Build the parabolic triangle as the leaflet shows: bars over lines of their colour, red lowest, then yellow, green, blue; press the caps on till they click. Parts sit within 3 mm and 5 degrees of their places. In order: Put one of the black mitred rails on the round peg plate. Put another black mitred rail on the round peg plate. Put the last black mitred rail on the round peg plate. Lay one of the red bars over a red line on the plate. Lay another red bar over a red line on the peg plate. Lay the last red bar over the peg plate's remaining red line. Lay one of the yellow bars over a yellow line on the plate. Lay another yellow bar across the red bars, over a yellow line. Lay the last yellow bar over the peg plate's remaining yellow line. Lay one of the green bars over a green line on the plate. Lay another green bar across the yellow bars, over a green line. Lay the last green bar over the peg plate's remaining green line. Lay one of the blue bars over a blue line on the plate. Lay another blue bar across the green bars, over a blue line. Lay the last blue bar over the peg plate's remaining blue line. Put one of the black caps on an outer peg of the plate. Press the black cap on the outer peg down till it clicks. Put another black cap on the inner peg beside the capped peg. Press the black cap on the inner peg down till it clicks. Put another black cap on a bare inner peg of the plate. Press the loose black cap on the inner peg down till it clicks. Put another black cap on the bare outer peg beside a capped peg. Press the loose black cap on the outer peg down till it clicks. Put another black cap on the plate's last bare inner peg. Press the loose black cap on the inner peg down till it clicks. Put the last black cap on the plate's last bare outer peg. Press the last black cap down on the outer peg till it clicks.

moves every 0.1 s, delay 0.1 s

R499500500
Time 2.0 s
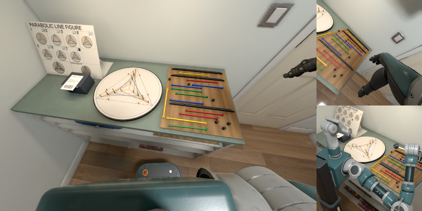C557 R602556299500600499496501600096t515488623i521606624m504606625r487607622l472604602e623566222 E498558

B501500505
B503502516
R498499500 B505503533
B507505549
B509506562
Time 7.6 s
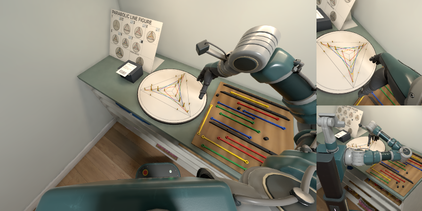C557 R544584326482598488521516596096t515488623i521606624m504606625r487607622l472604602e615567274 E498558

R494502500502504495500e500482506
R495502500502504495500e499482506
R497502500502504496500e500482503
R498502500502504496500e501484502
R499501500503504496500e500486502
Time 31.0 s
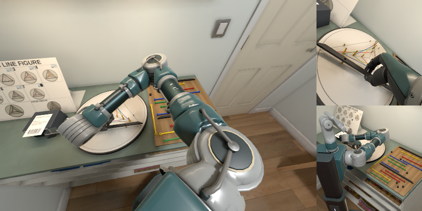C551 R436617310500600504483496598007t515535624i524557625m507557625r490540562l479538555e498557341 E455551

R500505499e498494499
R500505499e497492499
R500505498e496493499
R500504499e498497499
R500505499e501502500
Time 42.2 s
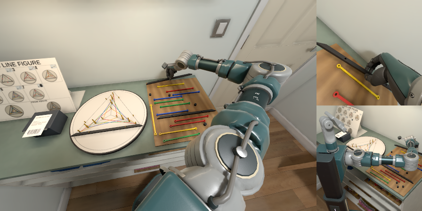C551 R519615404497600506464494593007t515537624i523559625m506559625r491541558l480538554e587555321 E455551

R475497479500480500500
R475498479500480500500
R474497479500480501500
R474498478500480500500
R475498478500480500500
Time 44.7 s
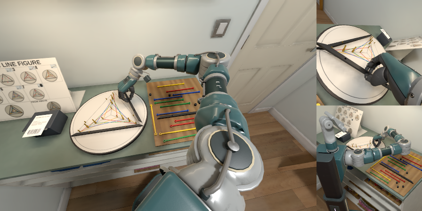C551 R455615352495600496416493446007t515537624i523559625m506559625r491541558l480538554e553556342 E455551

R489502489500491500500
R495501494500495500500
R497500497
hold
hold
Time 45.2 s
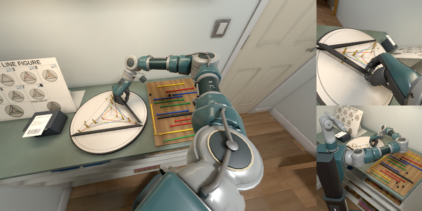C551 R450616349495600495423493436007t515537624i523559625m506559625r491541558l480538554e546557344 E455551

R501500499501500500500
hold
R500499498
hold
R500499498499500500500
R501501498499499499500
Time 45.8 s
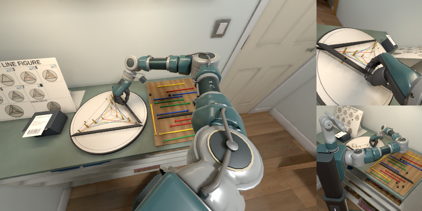C551 R451616349495600495423493436007t515537624i523559625m506559625r491541558l480538554e546557344 E455551

R501503498499499499500
R500505498
R500505498
R500503499
R500501499
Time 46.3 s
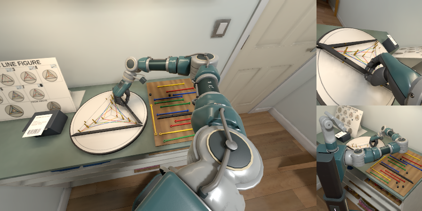C551 R451618349496600494424493436007t515537624i523559625m506559625r491541558l480538554e545558344 E455551

hold
hold
R501501498
R501503498500501501500
R501504498
R500503499
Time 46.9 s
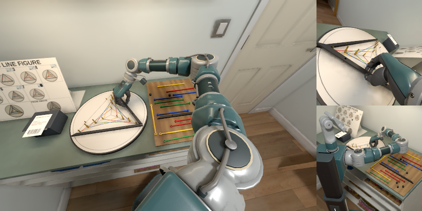C551 R451619348495600494423492436007t515537624i523559625m506559625r491541558l480538554e545558344 E455551

R500504499
R500505499
R500504498
hold
hold
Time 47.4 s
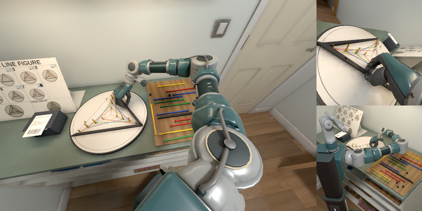C551 R451621348495600494423492436007t515537624i523559625m506559625r491541558l480538554e545560344 E455551

hold
R500502499
R500504499
R500505499
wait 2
R500501499
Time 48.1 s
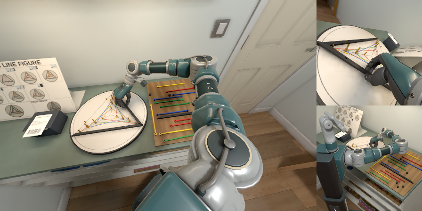C551 R451622349495600494423492436007t515537624i523558625m506559625r491541558l480538554e545560344 E455551

R500498499
R500495499
R501493498501500500500
R501493496502501502500
R501497494502502503500
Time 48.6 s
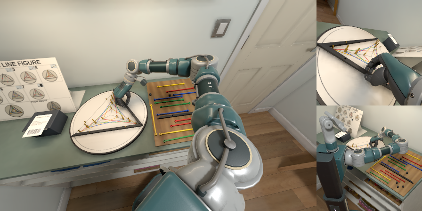C551 R451620348495600495423493436007t515537624i523559625m506559625r491541558l480538554e545559344 E455551

hold
R501501496
R501502497
R501504497
R501507497
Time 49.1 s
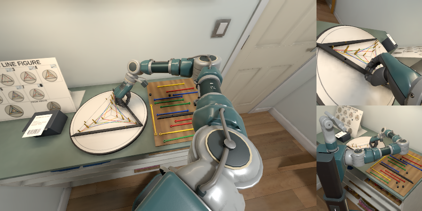C551 R451620348492600496422492438007t514537624i523558625m506559625r491541558l480538554e548559343 E455551

R501508497
hold
hold
R501500496
R500498496
R500496496501501501500
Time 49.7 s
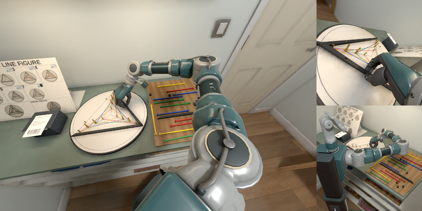C551 R451621348492600496422491438007t514536624i523558625m506559625r491541558l480538554e548560343 E455551

R500494496502502502500
R501494496
hold
R500501497
R500503497
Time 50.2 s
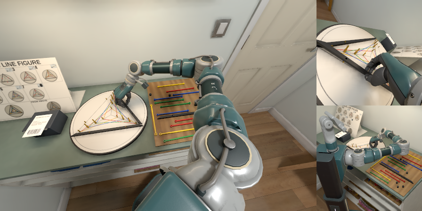C551 R451620348490600498421491439007t514536624i523558625m506558625r491541558l480538554e550559342 E455551

R501505497
R501507497
hold
hold
R501503497e500498500
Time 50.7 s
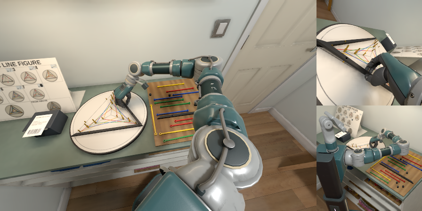C551 R451621348490599498421491439007t514536624i523558625m506558625r491541558l480538554e549560343 E455551

R501501497
R501500497
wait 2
R501502497
R502504498500499499500
hold
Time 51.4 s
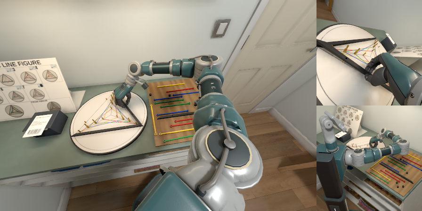C551 R451621348490599498421491439007t514536624i523558625m506558625r491541558l480538554e549559343 E455551

R502503498500498499500
hold
hold
R501500498
R501498499
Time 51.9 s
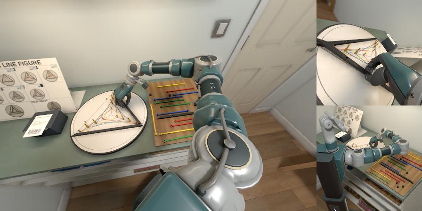C551 R451621348490600498422491438007t514537624i523558625m506558625r491541558l480538554e549559343 E455551

R501498499500499500500
hold
R500498498
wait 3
R500500498
R500501498501501501500
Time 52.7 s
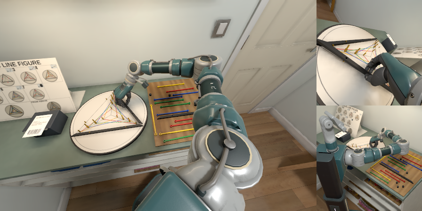C551 R451620348491600498423491437007t514537624i523558625m506558625r491541558l480538554e549559343 E455551

R500502498
R501502499502500501500
R500502499
R500502498502499501500
R500502498
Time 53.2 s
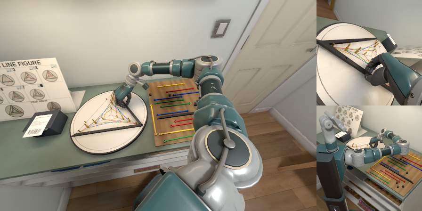C551 R451621348489599500423492437007t515537624i523558625m506558625r491541558l480538554e549560343 E455551

R500501499501500501500
R500500499
hold
hold
R500500498
R500501498501500501500
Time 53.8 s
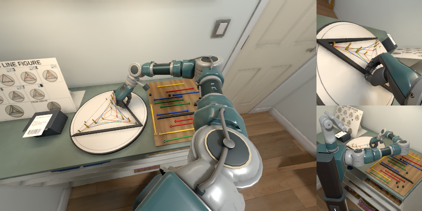C551 R451622348488599501423492437007t515537624i523558625m506558625r491541558l480538554e550560343 E455551

R501502498
R501501499501500501500
R500500499
hold
hold
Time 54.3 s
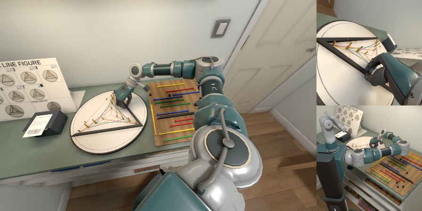C551 R451623348487599502423491437007t515537624i523558625m506558625r491541558l480538554e550560342 E455551

Rt501509497i499496498m500496498
Rt499500500i500499500m500499500
Rt500499500i500501500m500501500
R500500498t500499500i500502500m500502500
Rt500498500i500502500m500503500
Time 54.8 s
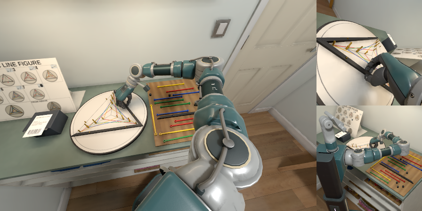C551 R451623348487599502423491437009t514535624i523559625m506559625r491541558l480538554e550560342 E455551

Ri500502500
hold
R500500499t501498500
Rm500499500
Rt501498500
hold
Rt501498500
Rt501498500
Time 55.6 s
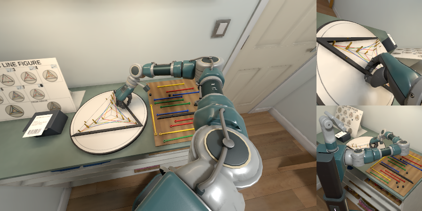C551 R451623348487599502423491437013t515533623i523562625m506561625r491541558l480538554e550560342 E455551

R500497498
R500493498t500498501
R500486499m500501500r500500502l500500501
R500480499i500501500r500498503l500500502
R505481498500499500500m500502500r499499505
R514489496500496499500l500501503
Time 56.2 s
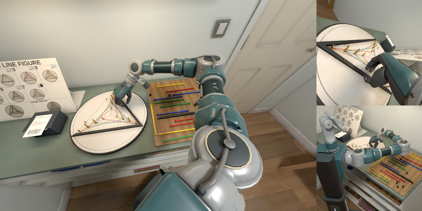C551 R451617348487599502423491437016t515531624i523562625m506562625r491539560l479538556e551559342 E455551

R528496495500491499500
R543498493499485499500r500500502l500501503e524496492
R553498491498482499500r500500502l500500501
R556498490499481498500l500500501
R556499490499481498500r500501501
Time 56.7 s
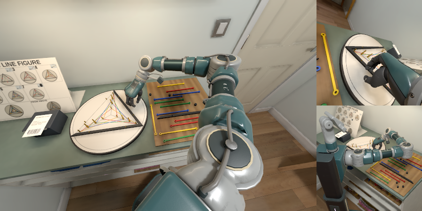C551 R470615345488599499439491422017t515531624i523563625m506563625r490539565l479539559e561557339 E455551

R556500490499480497500r500501501
R556500490499480497500
R556501490499480497500r500500501
R556501490499481497500
R556502491499481497500
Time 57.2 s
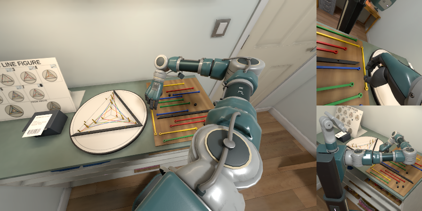C551 R499615341492600495468492405017t515531624i523563625m506563625r490540566l479539559e575556331 E455551

R556502490499480497500
R557503490500480497500
R556503490500481497500
R555504490500481497500
R548505491500483497500
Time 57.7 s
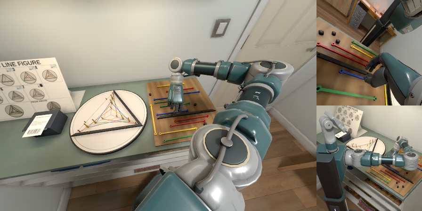C551 R528616337498600493501493400017t515531624i523563625m506563625r490540566l479539559e587553321 E455551

R535505494500488498500
R520504496500493499500
R509502498
R502501498500499499500e501503500
Re500503501
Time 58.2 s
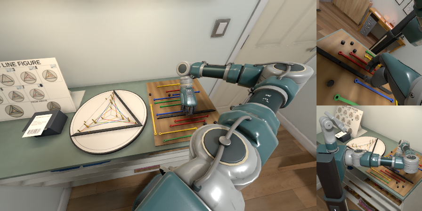C551 R541618335500600493516493402017t515531624i523563625m506563625r490540566l479539559e593551314 E455551

hold
hold
hold
R507499502
R513498504
R517498505501499500500
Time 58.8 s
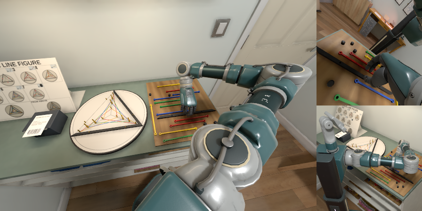C551 R542618335501600493516493402017t515531624i523563625m506563625r490540566l479539559e593552314 E455551

R515500504
R509500502
hold
R500499499500500500500
hold
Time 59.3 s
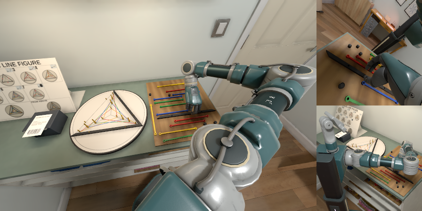C551 R547618337501600493517493402017t515531624i523563625m506563625r490540566l479539559e595551312 E455551

R500501499
R501505499502501500500
R501510499503501501500
R501513499
R500512499501500500500
R499510500
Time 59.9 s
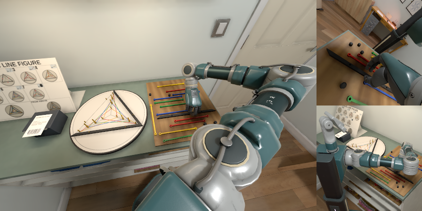C551 R548622338500600496516496401017t515531624i523563625m506563625r490540566l479539559e595551311 E455551

R499507499
R500503499
hold
hold
hold
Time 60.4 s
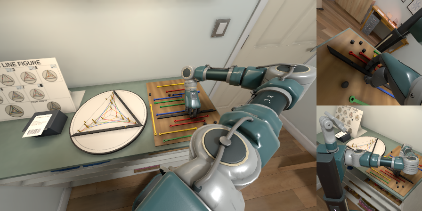C551 R548625338500600496516496401017t515531624i523563625m506563625r490540566l479539559e595551312 E455551

hold
R499499499
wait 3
R500500496t500494500i500506500m501506500
R500500494
R501499492
R501499492
R501500491
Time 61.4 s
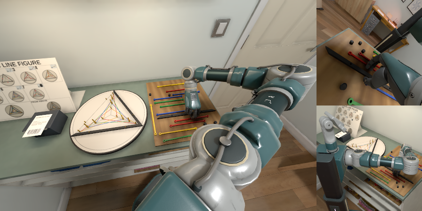C551 R548625336500600496516496401028t515525624i523568625m507568625r490540566l479539559e595551311 E455551

R501500492
R501500494
R500499497m499501501
R500496498
R500492499e502504498
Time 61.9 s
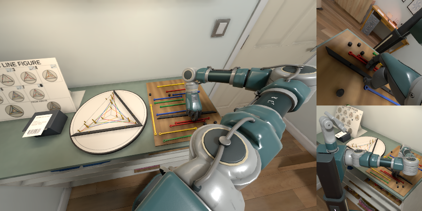C551 R548625333500600496516496401029t515525624i523569625m507568625r490540566l479539559e597550310 E455551

R500488499
R499486499
R499487499m501500500
R499490499
R500495499
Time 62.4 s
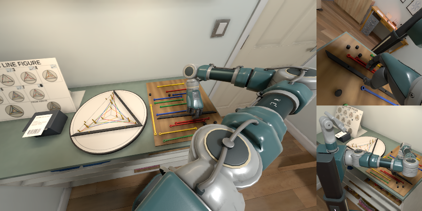C551 R548619333500600496517496401029t515525624i523569625m506569626r490540566l479539559e598551308 E455551

R500498499
hold
hold
R493499501499501500500t500505500i500495500m500494500
R486498503
R483499504498502500500i500495500
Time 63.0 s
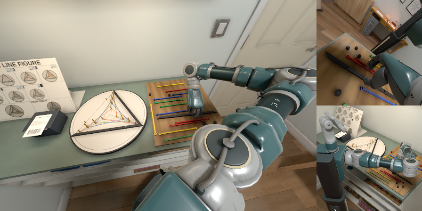C551 R548618334500600496516496401027t515526624i523568625m507568626r490540566l479539559e597551308 E455551

R485500503498502499500t500504499m499497499
R491500501t501514496i499493498m499493497r500500498l500501498
Rt500501500i500499500m500498500r500501500l500501500
Rt501508498i500495499m500496499r500500498l501500499
Rt500493502i501503501m500504501r500500501l501500501
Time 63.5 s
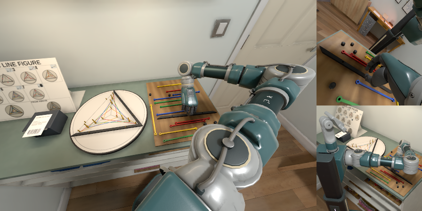C551 R542618335501600493514493401007t515537622i523559624m506559624r490540565l478539558e594552313 E455551

R500501499m500503501
R500507500l500500501
R500513500
R500515500i500501500
R500512499
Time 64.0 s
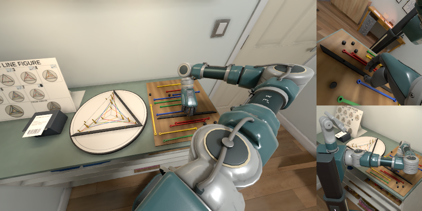C551 R542621335501600493514493401017t515531624i524562625m506563625r490540566l479539559e593552314 E455551

R500509498
R499506499
R499503499
hold
Rt499500500
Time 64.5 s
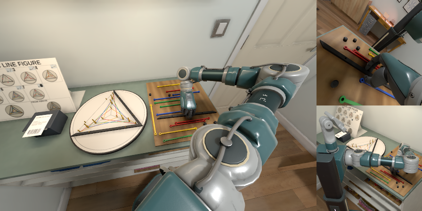C551 R542625335501600493514493401017t516531624i524563625m506563625r490540566l479539559e593552315 E455551

R500501499
Rt499501500i500498500m500497500
Rt499503500i500496500m500495500
Ri500495500
Rt499504500m500500499
Rt499501500i499500500m500499499
Rt500509498i499497499m500495498r500500499l500500499
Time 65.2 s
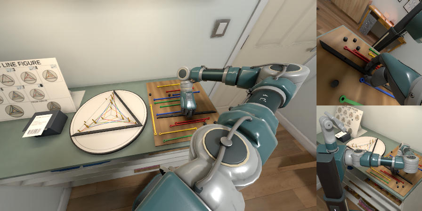C551 R542625336501600493514493401012t516532624i524559625m506559625r490540566l479539559e593552315 E455551

Rt501516495i499493497m500491497r500500497l500500497
Rt501520493i499491497m499490496l501500497
Rr500500497
Rt501519493r500500497l501501498
Rl501501498
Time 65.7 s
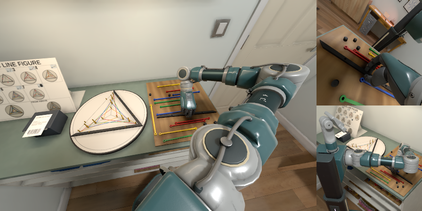C551 R542625336501600494514494401007t516534624i523556625m506556624r490540563l479539557e593552315 E455551

Rr500500497l500500498
Rt501517494m500492497r500500497l500500498
Rl501498500
hold
hold
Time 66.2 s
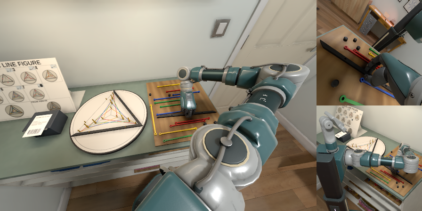C551 R542625336501600493514493401007t516534624i523557625m506556625r490540559l479539554e593552315 E455551

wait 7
R500498498
R500495498
R500491498
R500488498
R500486499
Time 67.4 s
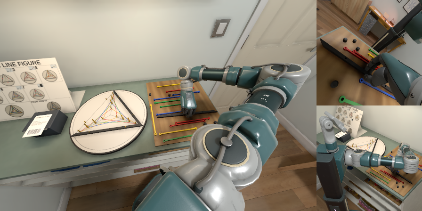C551 R542623335501600493514493401007t516534624i523557625m506556625r490540559l480538554e593552314 E455551

R500486499
R499487499
R500488498
hold
R500497499
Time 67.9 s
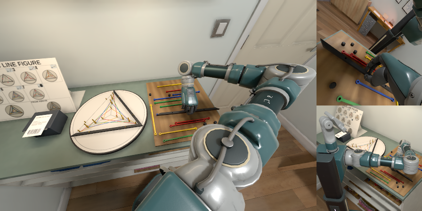C551 R542617335501600493514493401007t516534624i523557625m506556625r490540559l480538554e594552313 E455551

hold
hold
R492495499500503501500
R482490499500508501500
R468486501500514500500
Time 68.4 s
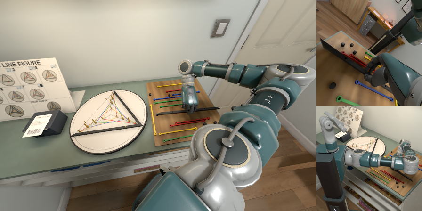C551 R541616335500600493513493401007t516534624i523557625m506556625r490540559l480538554e594552313 E455551

R458484502500518500500
R453486502500520500500
R453488501500520500500
R453491501500521501500
R452492501501521501500
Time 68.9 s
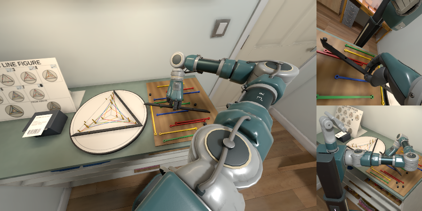C551 R521609336499600493483493402007t516534624i523557625m506556625r490540559l480538554e588553320 E455551

R452493501501521501500
R452493501501521500500
R453493501500521501500
R453494501501521501500
R453495501501521501500
